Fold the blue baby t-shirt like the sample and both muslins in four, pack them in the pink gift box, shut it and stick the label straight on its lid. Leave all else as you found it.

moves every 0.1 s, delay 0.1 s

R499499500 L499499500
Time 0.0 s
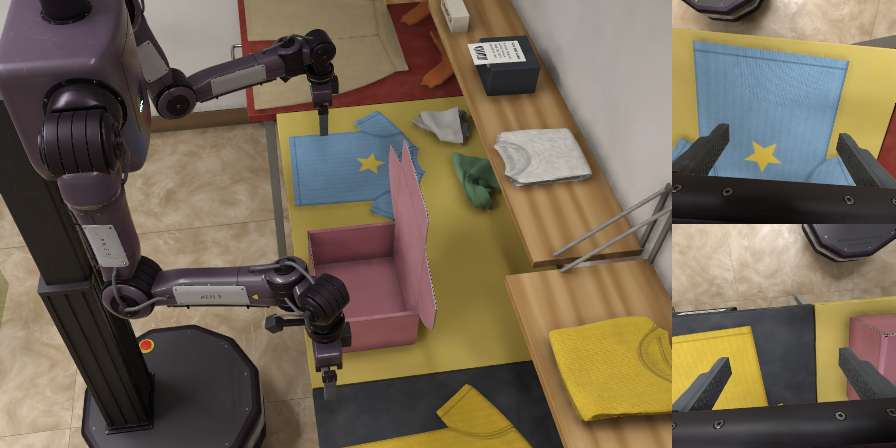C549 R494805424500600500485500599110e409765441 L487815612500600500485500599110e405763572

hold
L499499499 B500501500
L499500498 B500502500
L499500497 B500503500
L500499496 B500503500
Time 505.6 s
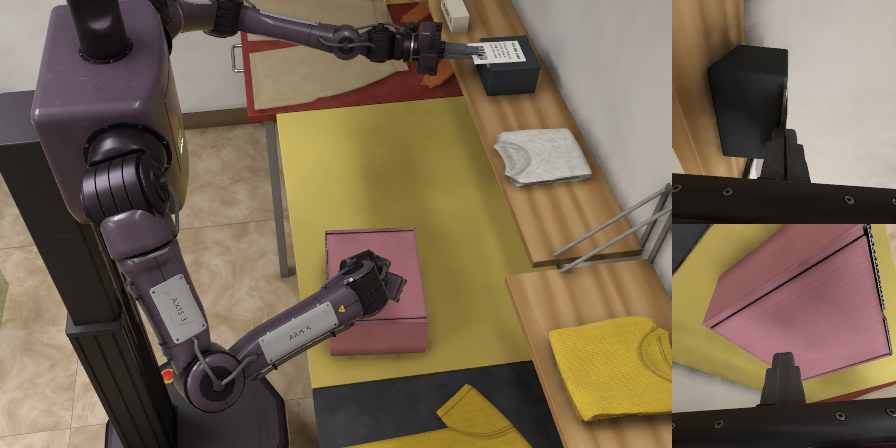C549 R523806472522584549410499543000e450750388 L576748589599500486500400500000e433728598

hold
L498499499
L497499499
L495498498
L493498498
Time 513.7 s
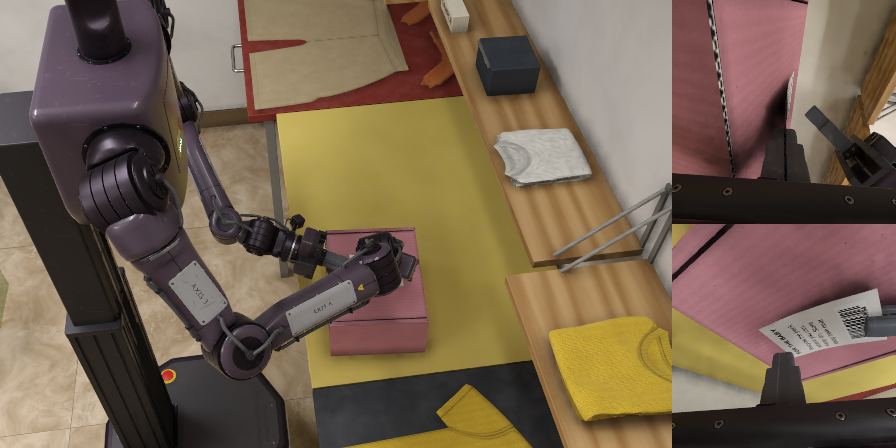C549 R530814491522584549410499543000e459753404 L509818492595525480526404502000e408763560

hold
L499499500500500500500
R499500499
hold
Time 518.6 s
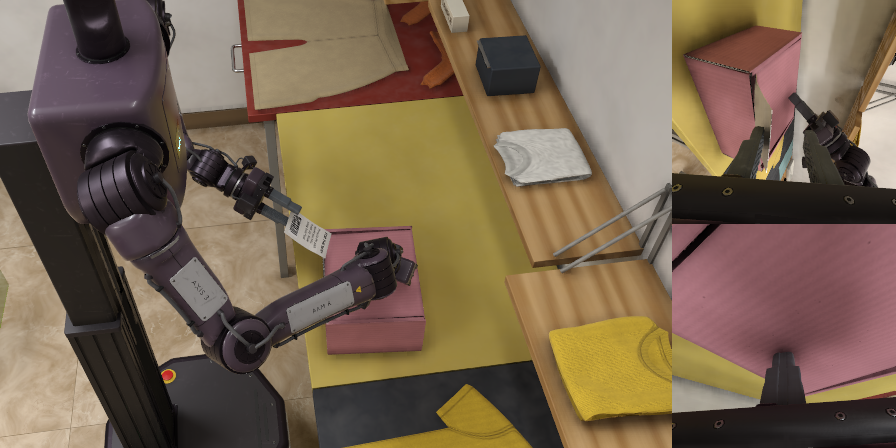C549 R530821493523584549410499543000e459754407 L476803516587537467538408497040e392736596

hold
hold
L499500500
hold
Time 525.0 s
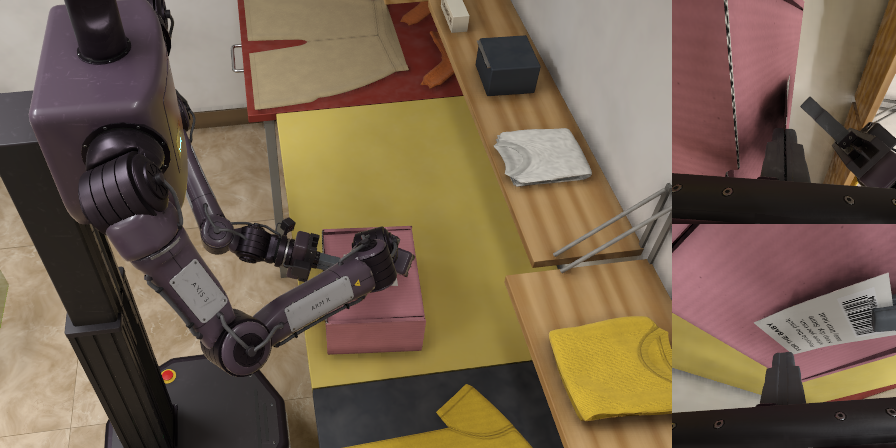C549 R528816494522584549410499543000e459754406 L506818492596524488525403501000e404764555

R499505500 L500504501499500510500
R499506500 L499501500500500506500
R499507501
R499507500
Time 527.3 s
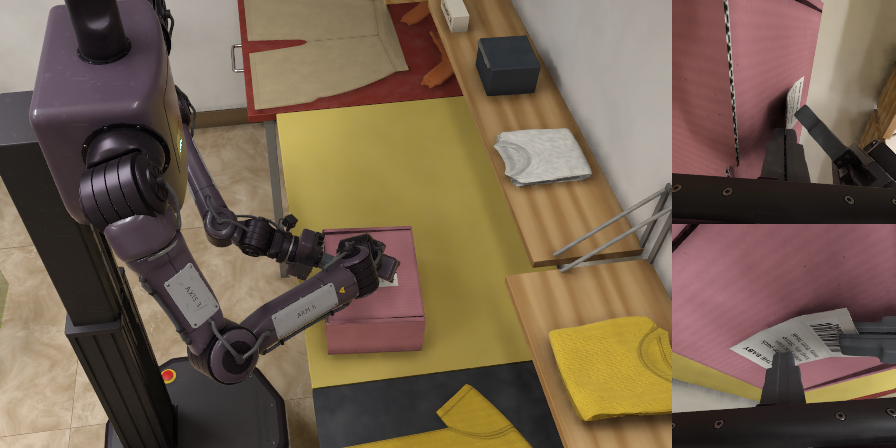C549 R521820494523584549410499543000e453756403 L506819492593535488536407502000e404763557

R497504500
R499504500
R499505500
hold
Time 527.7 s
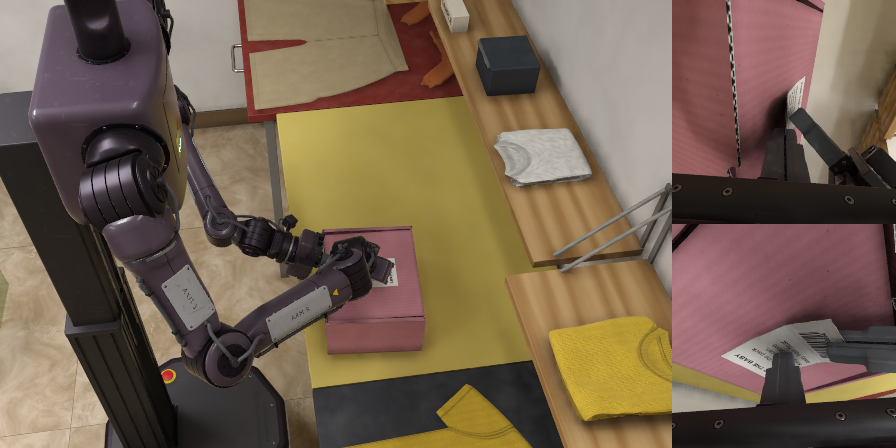C549 R519821494523584550410499543000e452756402 L506820492593536488536407502000e404763557

hold
hold
hold
hold
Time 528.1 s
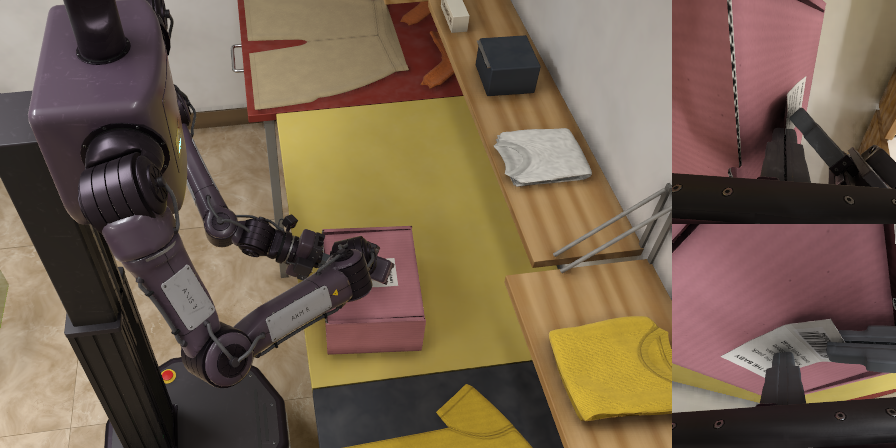C549 R518821494523584550410499543000e452756402 L506820492592536488537407502000e404763557

L499500500500500500500
hold
hold
hold
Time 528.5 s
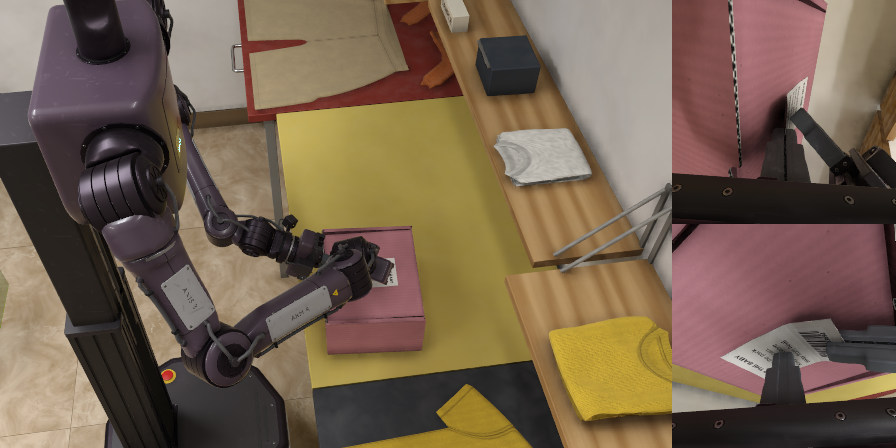C549 R518821494523584550410499543000e452756402 L506820492592537488537407502000e404763557

L499500500500500500500
hold
hold
hold
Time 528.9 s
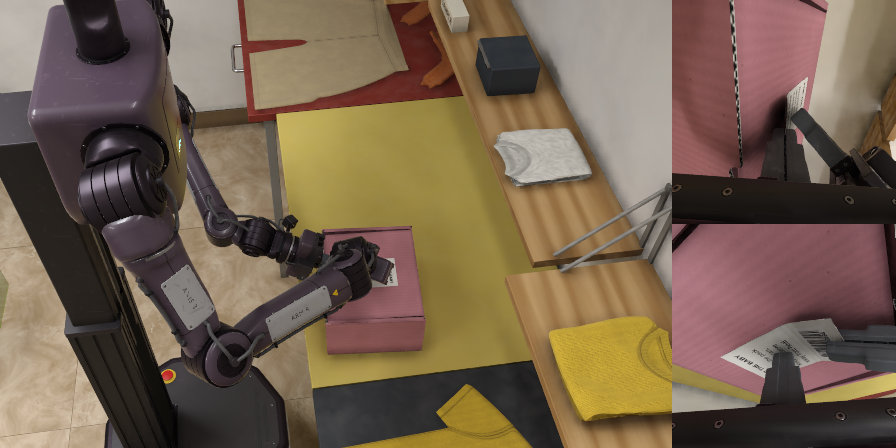C549 R518821494523584550410499543000e452756402 L506820492592537488538407502000e404763557

L500499500500500500514
L500499500500500500508
hold
hold
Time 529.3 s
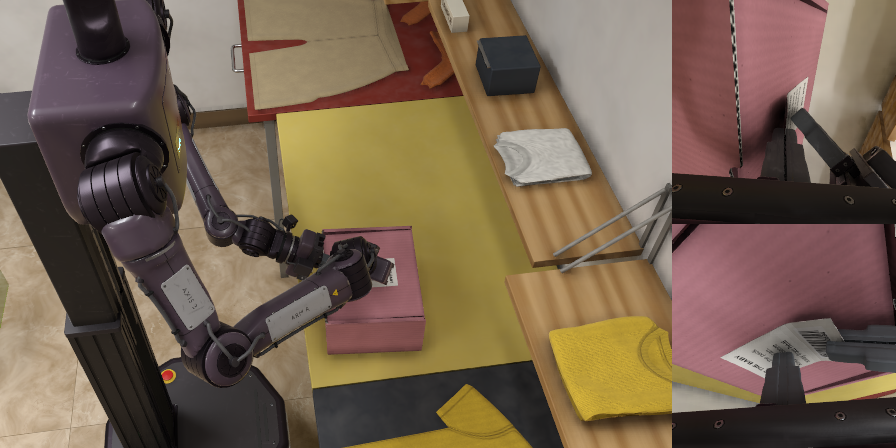C549 R518821494523584550410499543000e452756402 L506820492592537488538407502000e405763557

hold
hold
hold
hold
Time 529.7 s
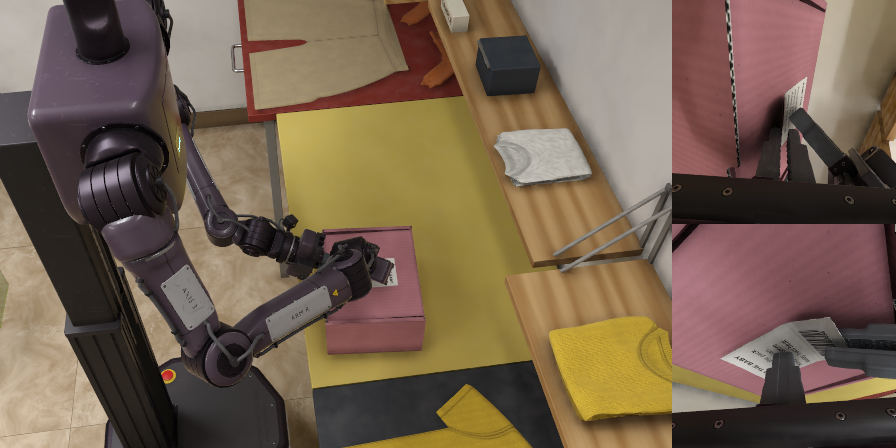C549 R518821494523584550410499543000e452756402 L507820492592537488537407502006e405763557

hold
hold
L499500501
L498498501500500499500
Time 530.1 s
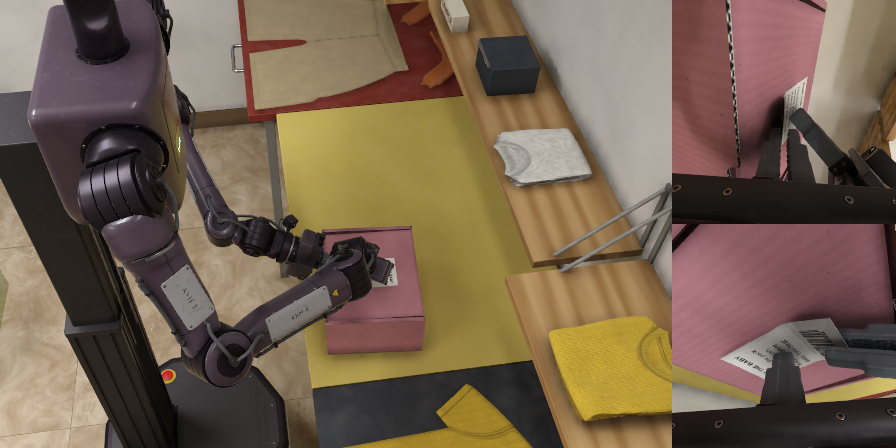C549 R518821494523584550410499543000e452756402 L507820492592537488537407502006e405763557

L498497501500500498500
L498498501
L498499501
hold
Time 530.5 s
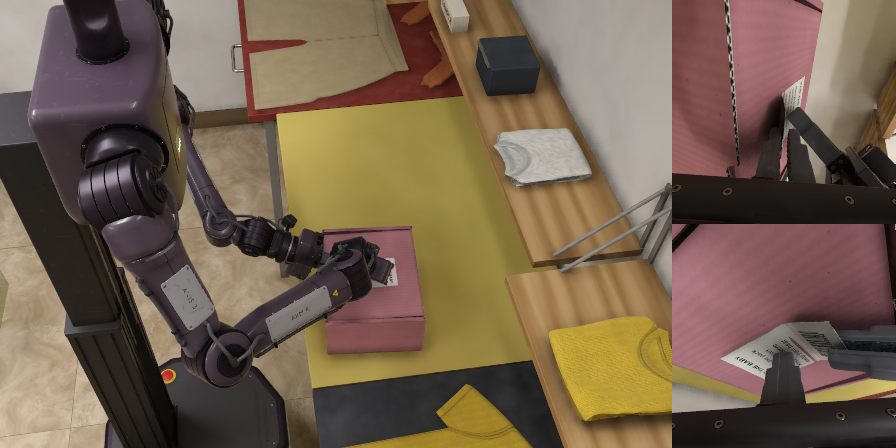C549 R518821494523584550410499543000e452756402 L506819492593535488536407502007e404763557

L498499500
hold
L498500500
L498500501
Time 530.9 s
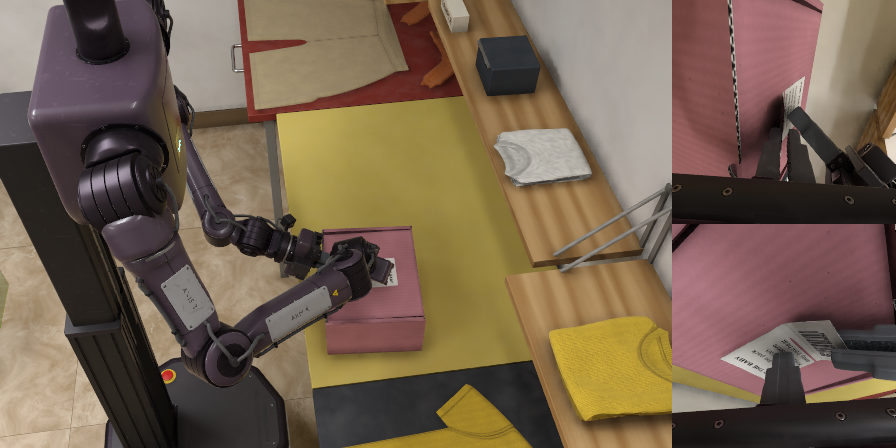C549 R518821494523584550410499543000e452756402 L506819492593535488536407502007e404763558

L498499501
L498499500
hold
hold
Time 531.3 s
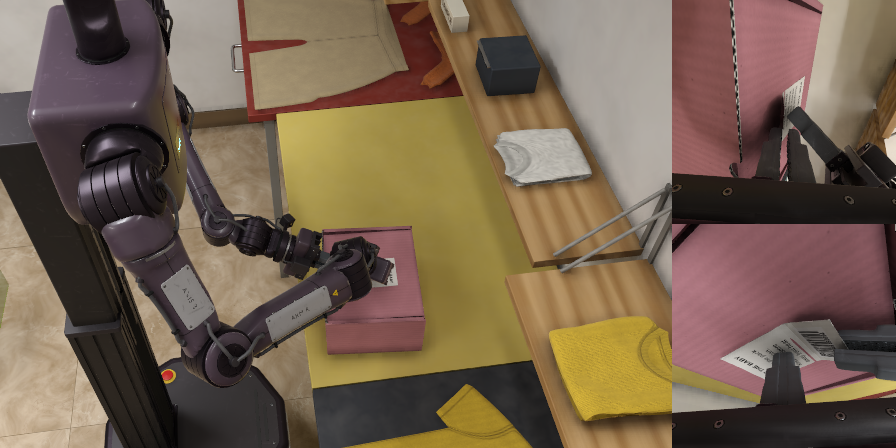C549 R518821494523584550410499543000e452756402 L505819493593535488536407502007e403763558

hold
L497499501
L494499501
L492499501
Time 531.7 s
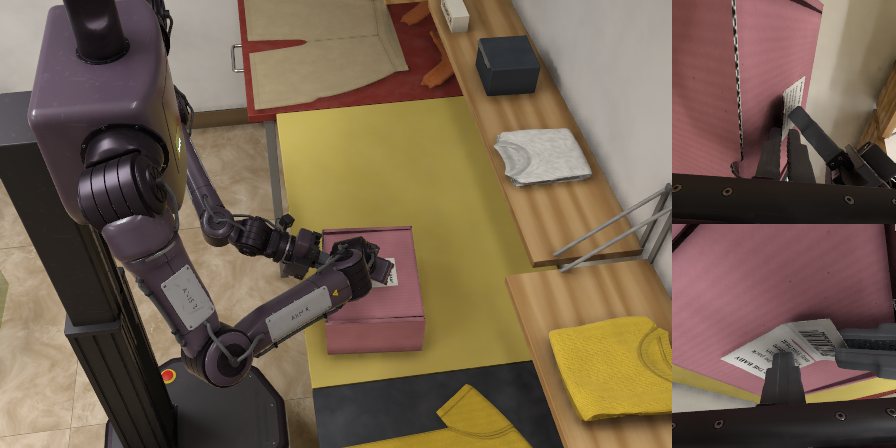C549 R518821494523584550410499543000e452756402 L505819493593535488536407502007e403763558

L490498502500500500505
L487496502
L484494502500500500509
L483494502
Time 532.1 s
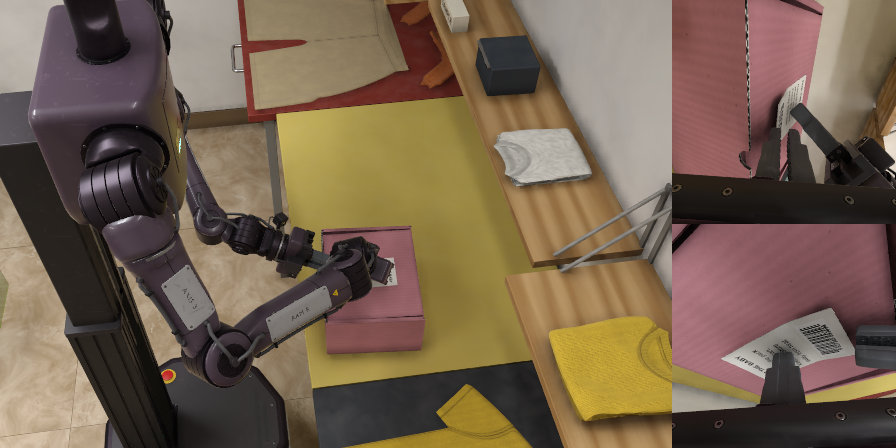C549 R518821494522584550410499543000e452756402 L500818493593535488536407502007e401762560

L482492502500500500504
L482491503
L481491504500500499508
L483491506500502499500
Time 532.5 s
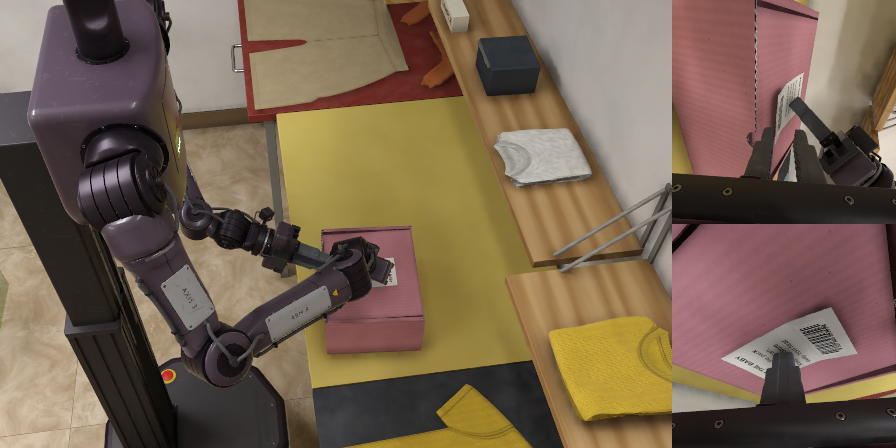C549 R518821494523584550410499543000e452756402 L493815494592536487536407502020e396761563

L484491508500504500508
L484491512499504501500
L483491514499505501508
L483491517500505500500
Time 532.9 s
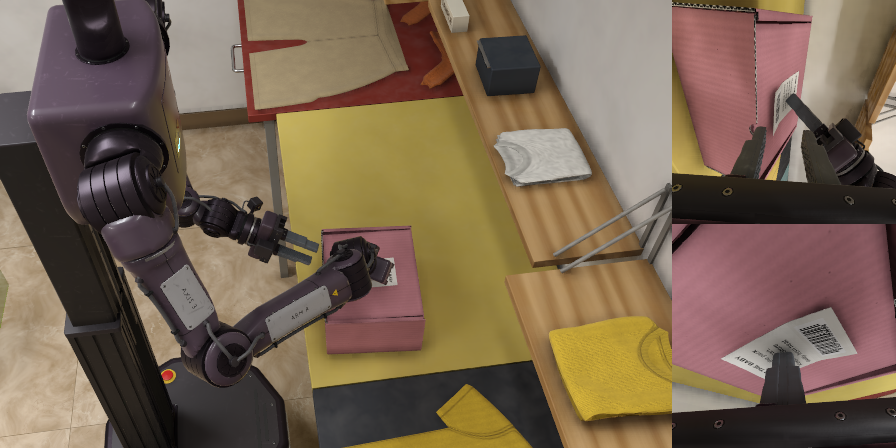C549 R518821494523584550410499543000e452756402 L485811498592536483537407501036e392757571

L484490520500505500508
L484490522500505500500
L484490524500505500508
L484490526500504500500
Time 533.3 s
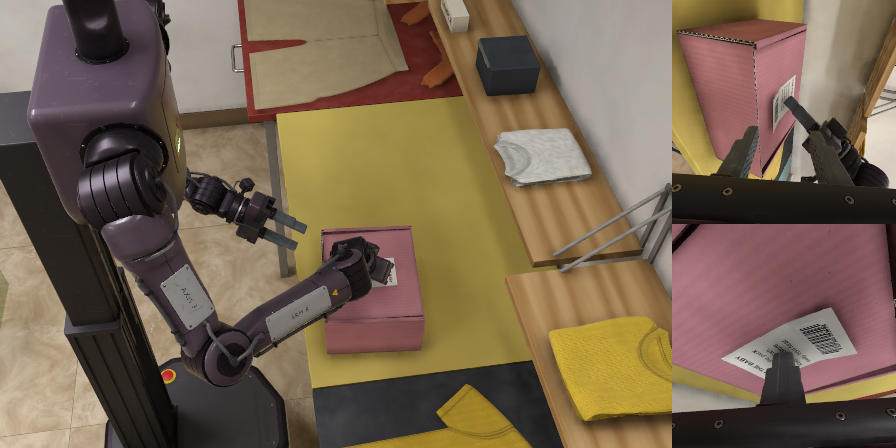C549 R518821494523584550410499543000e452756402 L478807506590537476537407498052e390748584

L486490526500504500500
L491494516
L497498505500501500500
hold
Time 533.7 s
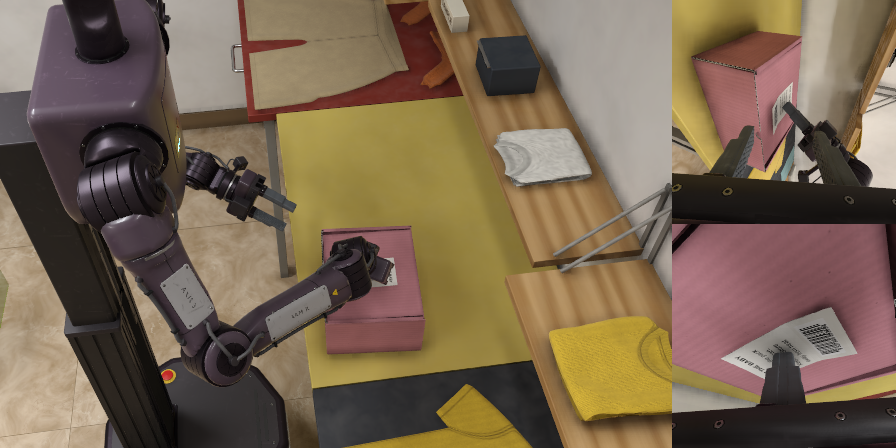C549 R518821494523584549410499543000e452756402 L472803516588537471537407496060e389737594

hold
hold
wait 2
L500500499
hold
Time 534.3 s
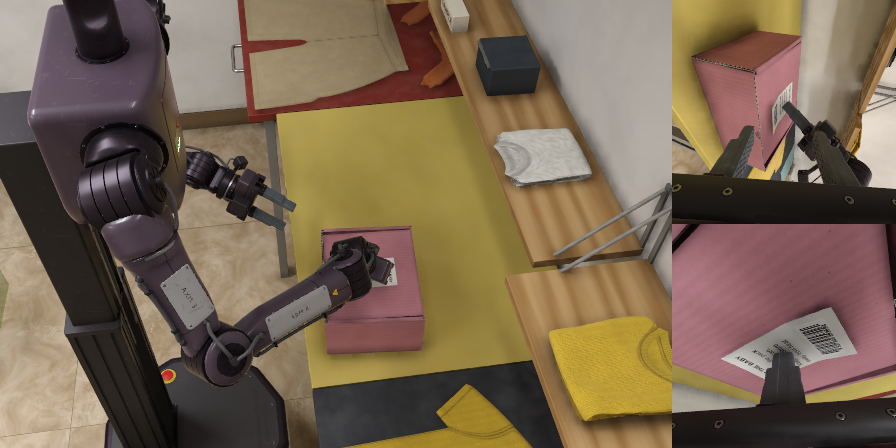C549 R518821494523584549410499543000e452756402 L473803516588537471537407496060e389737594

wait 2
R500499500
R499496500
R495493499
R489493498
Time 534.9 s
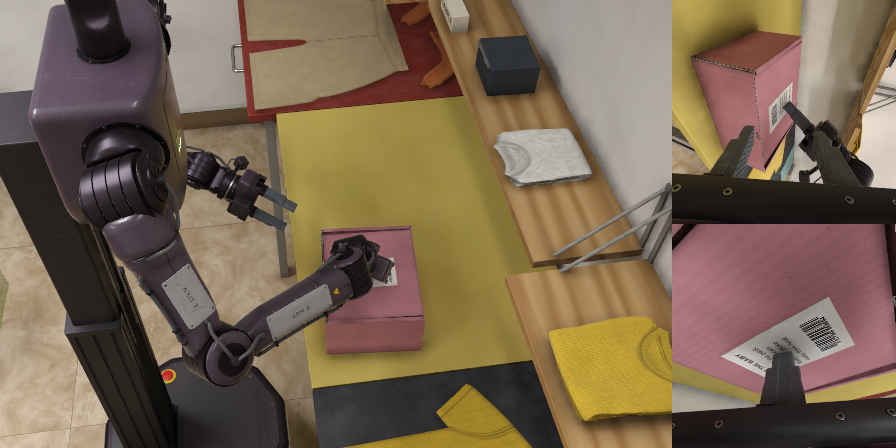C549 R518820494522584549410499543000e452756402 L473803516588537471538407496060e389737594

R483495498
R481497498
R482502498
R484506499
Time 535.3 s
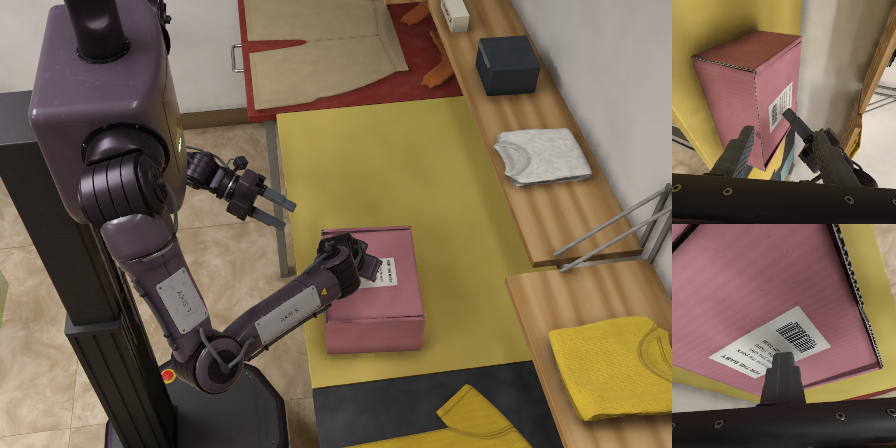C549 R511819493523584549410499543000e448756399 L473803516588537471537407496060e389737594

R490507499 L500500500
R497507499
R499506499
R499503500
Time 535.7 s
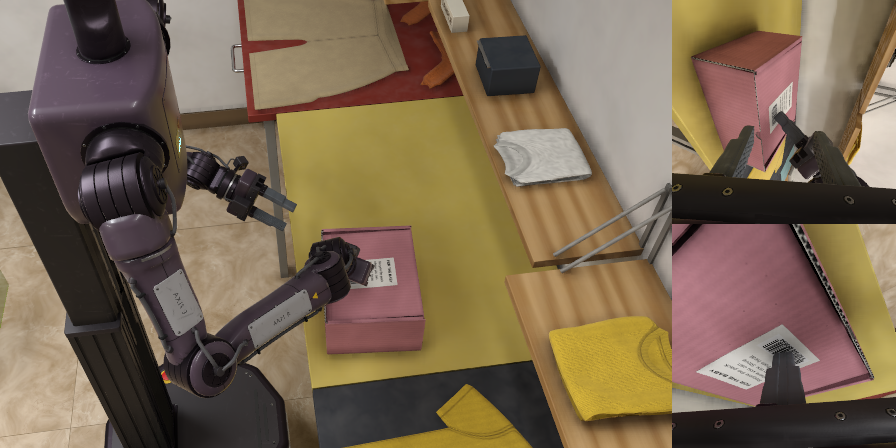C549 R508822493523584549410499543000e446757398 L473803516588537471538407496060e389737594

R498504499
hold
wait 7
R498500499
R499496499
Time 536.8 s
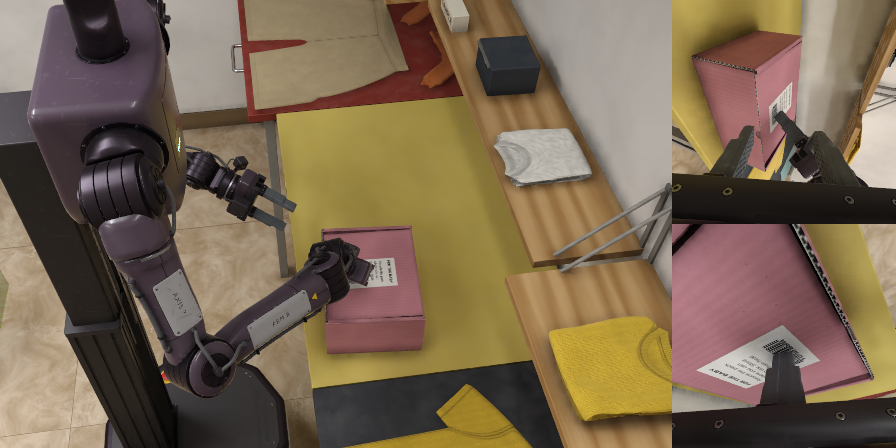C549 R508822493523584550410499543000e446757398 L473803516588537471537407496060e389737594

R501493499
R504492500
R508493500
R512494500
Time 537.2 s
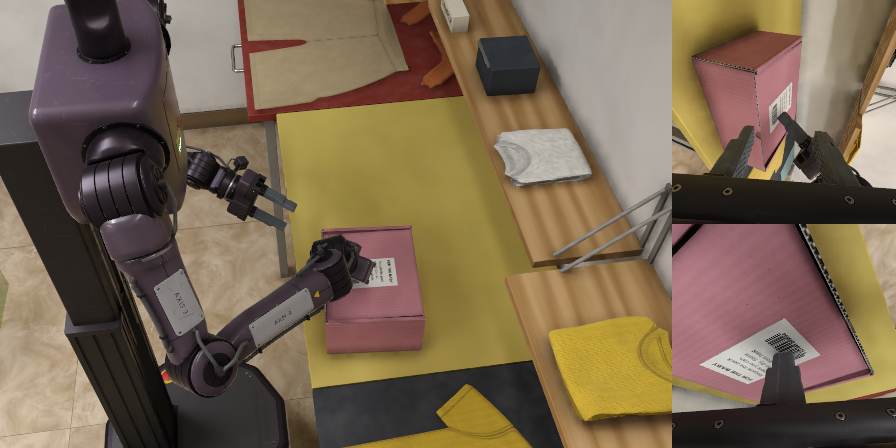C549 R509820493523584549410499543000e446757398 L473803516588537471538407496060e389737594

R517495500
R518496501
R512497500
hold
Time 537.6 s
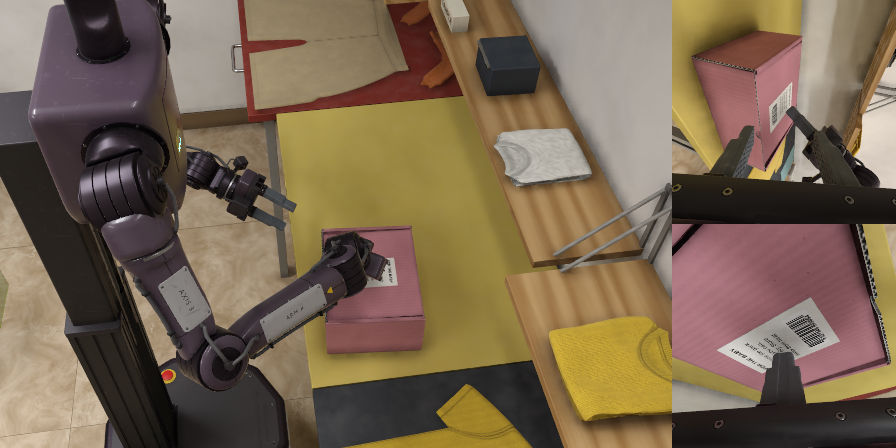C549 R516818494522584549410499543000e451756401 L473803516588537471538407496060e389737594

hold
hold
hold
hold
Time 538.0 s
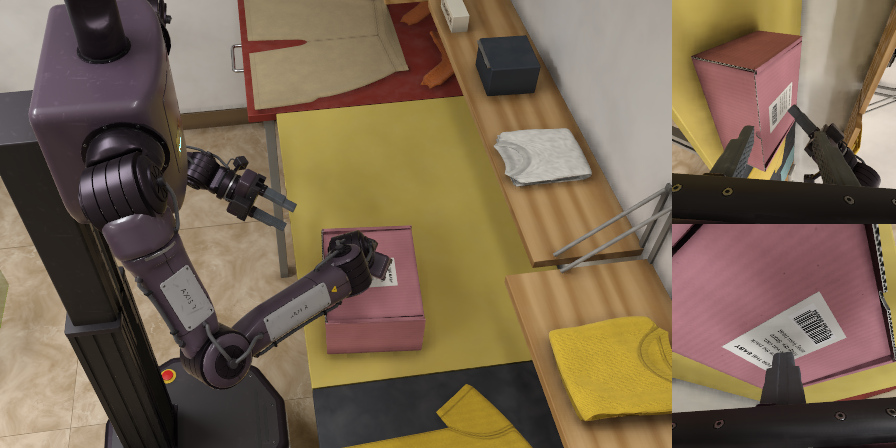C549 R517817494522584549410499543000e451756401 L473803516588537471537407496060e389737594

hold
R500500499
hold
R499500499
hold
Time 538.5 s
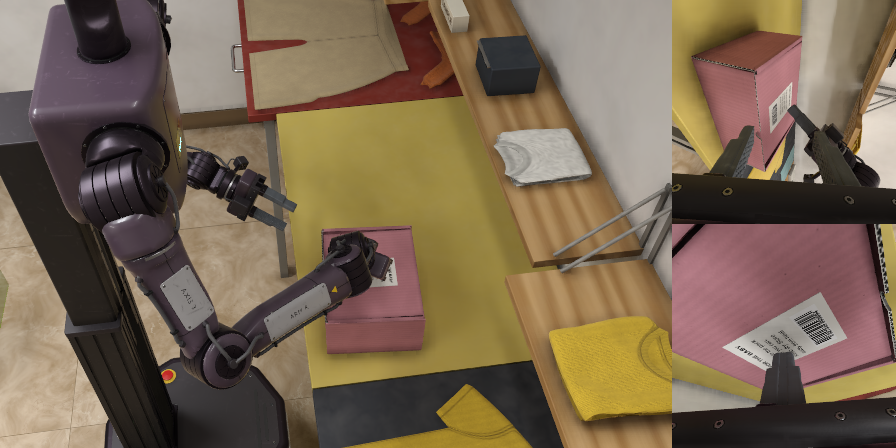C549 R517818494522584549410499543000e451756401 L473803516588537471538407496060e389737594

hold
R500503500
R501507500
R501507500
R501506499
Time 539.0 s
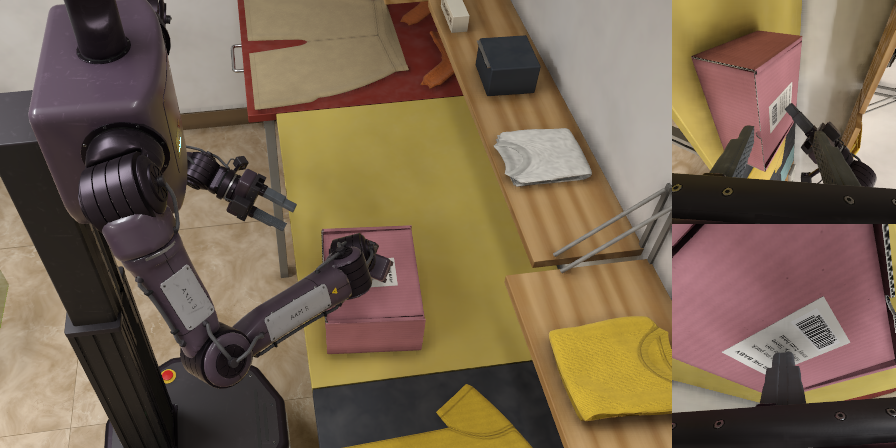C549 R518820494522584549410499543000e452756402 L473803516588537471538407496060e389737594

R500505499
R499505500
R499504500
hold
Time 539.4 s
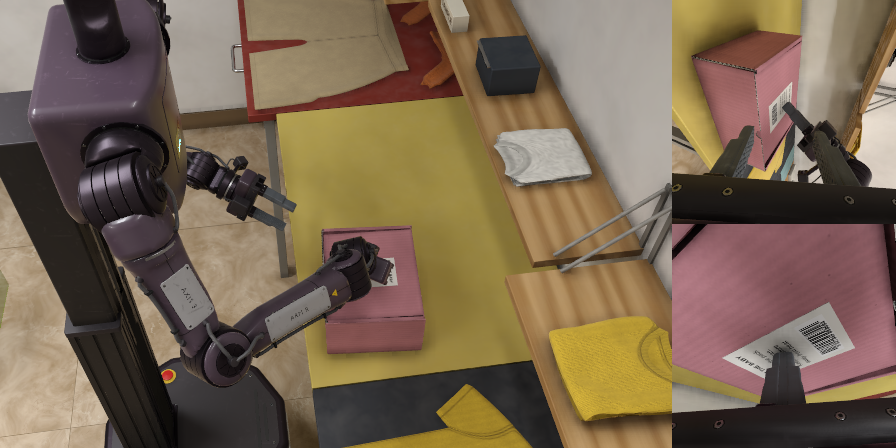C549 R518821494523584549410499543000e452756402 L472803516588537471537407496060e389737594

hold
hold
hold
R499503499
R499500499
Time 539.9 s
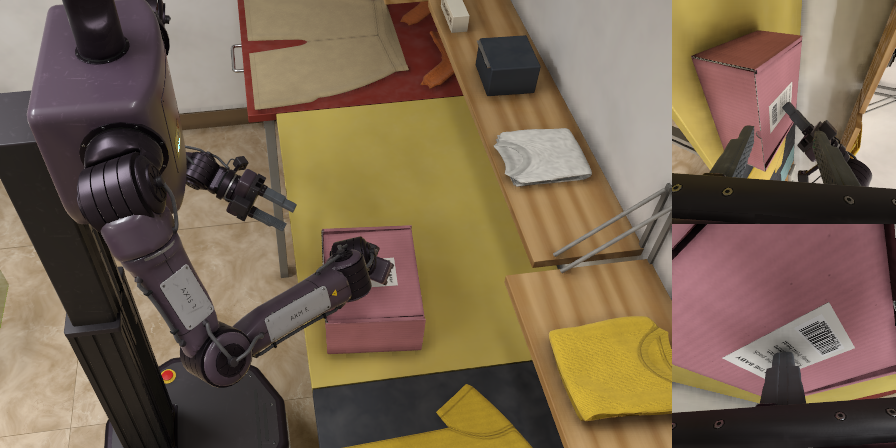C549 R518821494523584549410499543000e452756402 L473803516588537471537407496060e389737594

R500497500
R508495500
R517495501
R521497501
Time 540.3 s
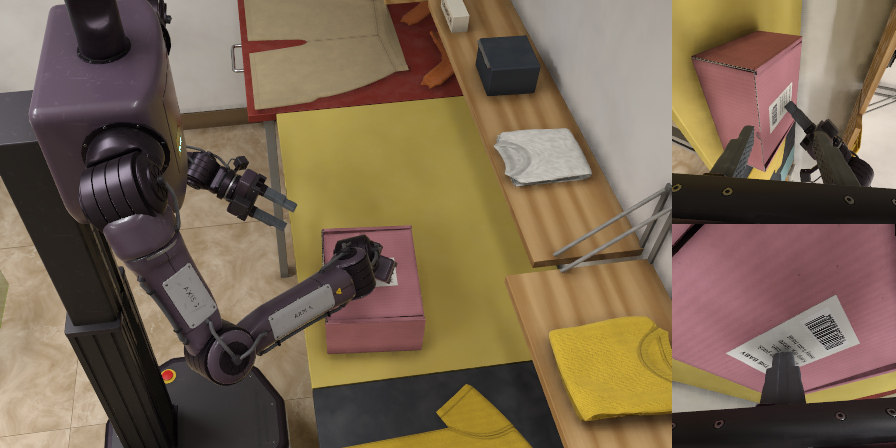C549 R521820494522584549410499543000e453756403 L473803516588537471538407496060e389737594

R519499500
R512500500
R504502499
R498504499
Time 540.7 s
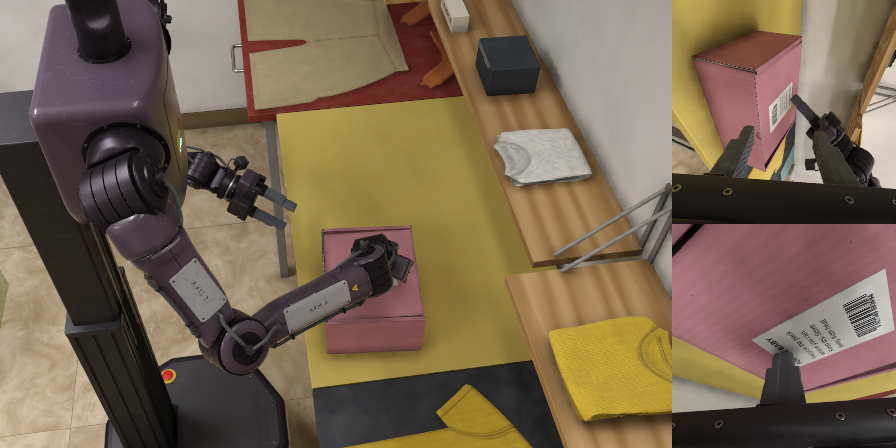C549 R528820494522584549410499543000e458755407 L473803516588537471538407496060e389737594

R498504499
R498504499
hold
hold
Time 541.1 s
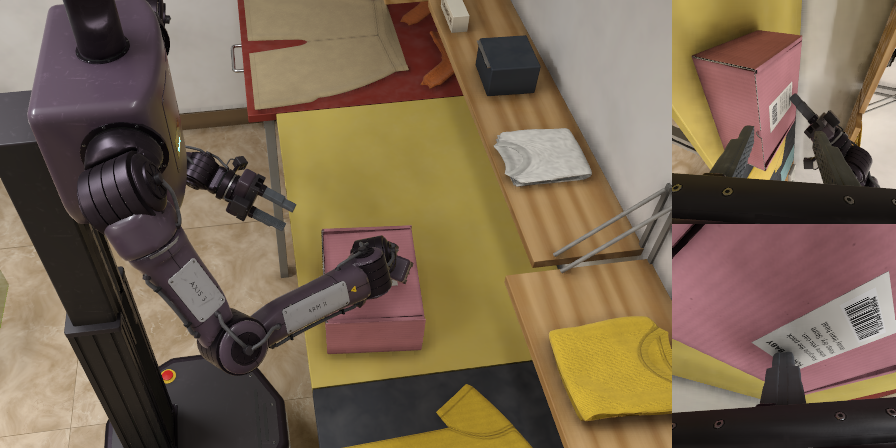C549 R528821494523584550410499543000e458755407 L472803516588537471537407496060e389737594

hold
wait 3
R498500499
R498496499
R498491499
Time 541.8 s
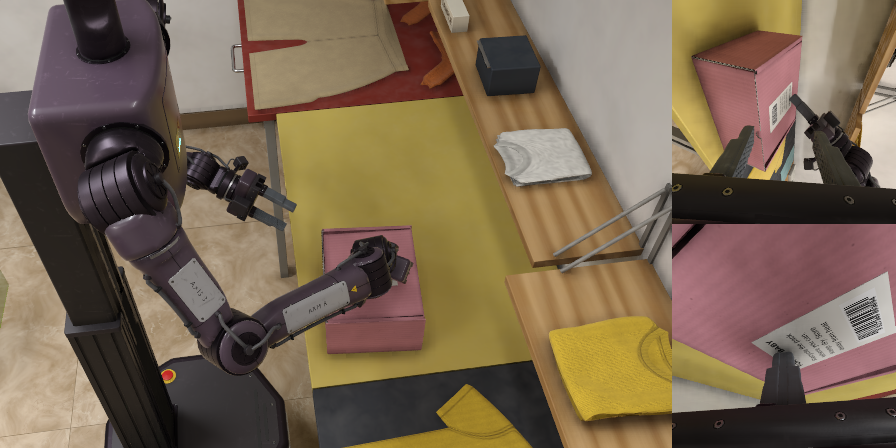C549 R528821494522584549410499543000e458755407 L473803516588537471538407496060e389737594

R498487499500501499514
R497486496500502499509
R495486492501503499515
R492484487502503499500
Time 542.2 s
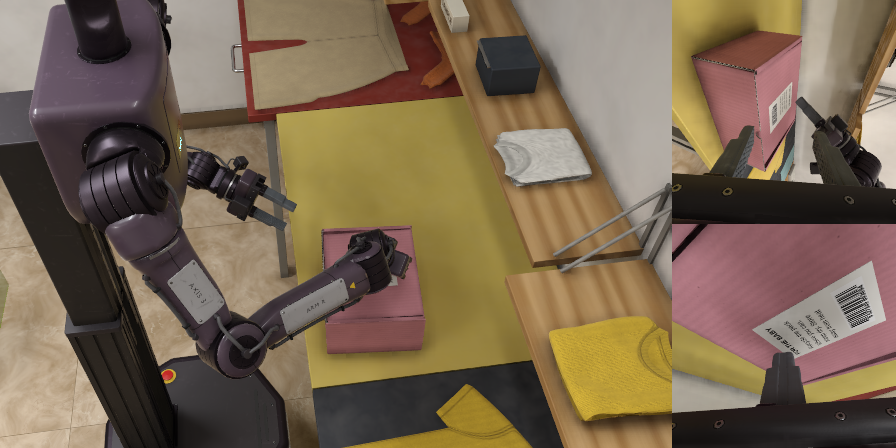C549 R527816493524584549411500545000e457755405 L473803516588537471538407496060e389737594

R488483482502503499523
R486483477502503499500
R484483475502503499522
R484482475502504499500
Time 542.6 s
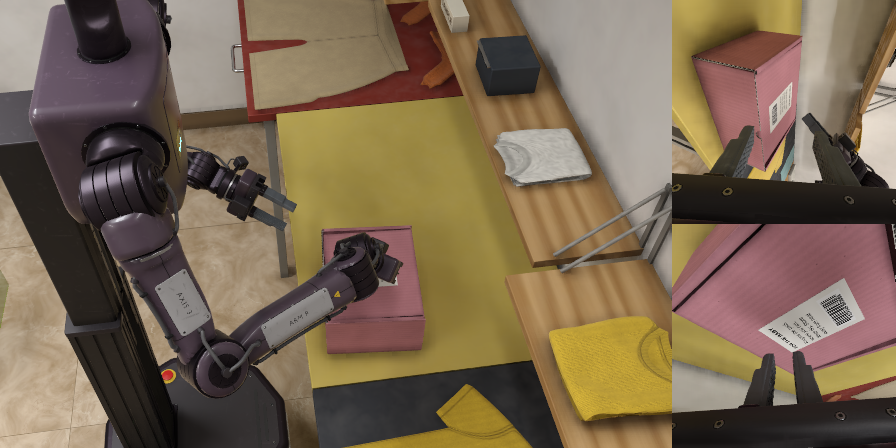C549 R522808485528582550413500549025e451754396 L473803516588537471538407496060e389737594

R484483476502504499508
R484484477502503498500
R484485477502504498508
R483486476502504499500
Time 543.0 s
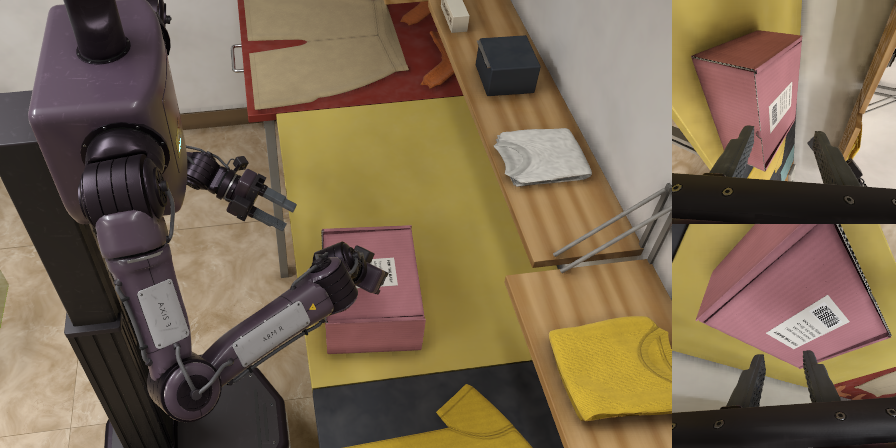C549 R516801475533580551416500554045e442751385 L473803516588537471537407496060e389737594

R483486476502504499508
R482486475502504498500
R480486474502504498508
R479487473502504499500
